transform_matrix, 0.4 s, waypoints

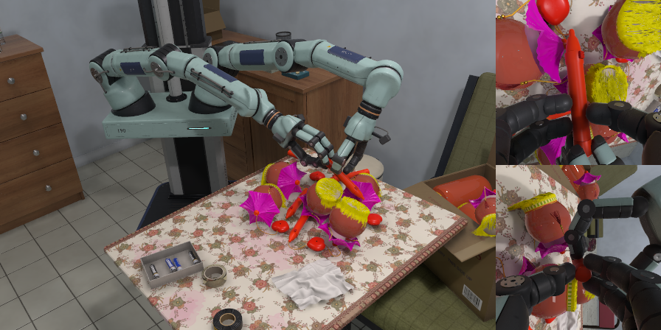R 617 590 880, 47 75 -46, 39 29 87, 7, tips 0 -14 176, 15 15 178, -15 16 178. L 644 631 857, 18 -42 -89, 86 -38 35, 14, tips 0 20 159, 15 -16 158, -15 -18 160. Camera 1801 545 1562, -86 -13 -50, -10 99 -8
right matrix: -0.788 0.394 0.473 0.617 0.594 0.289 0.750 0.590 0.158 0.872 -0.462 0.880; gripper: 0.007; thumb: 0.000 -0.014 0.176; index: 0.015 0.015 0.178; middle: -0.015 0.016 0.178
left matrix: 0.483 0.856 0.183 0.644 0.825 -0.376 -0.421 0.631 -0.292 0.354 -0.888 0.857; gripper: 0.014; thumb: 0.000 0.020 0.159; index: 0.015 -0.016 0.158; middle: -0.015 -0.018 0.160

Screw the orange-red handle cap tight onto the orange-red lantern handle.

right matrix: -0.789 0.393 0.473 0.617 0.594 0.288 0.751 0.590 0.159 0.873 -0.461 0.880; gripper: 0.000; thumb: 0.000 0.006 0.167; index: 0.015 0.001 0.172; middle: -0.015 0.002 0.172
left matrix: 0.484 0.856 0.183 0.644 0.825 -0.377 -0.421 0.631 -0.292 0.355 -0.888 0.856; gripper: 0.029; thumb: 0.000 0.027 0.158; index: 0.015 -0.023 0.159; middle: -0.015 -0.025 0.160
